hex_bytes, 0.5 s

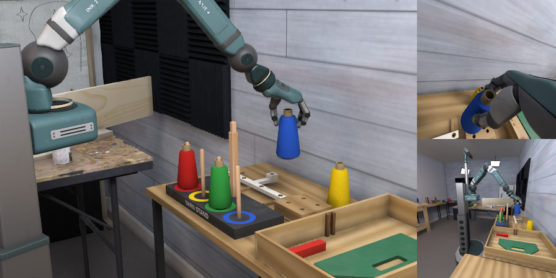R 214 349 1460, 7 94 34, 98 -1 -18, 44, tips 15 16 124, 24 73 126, 6 76 126. Base. Camera 612, -1 26 97, 100 3 0

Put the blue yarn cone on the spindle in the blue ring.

3F53D54527967F995AB2D800800800800800800800800800800800800
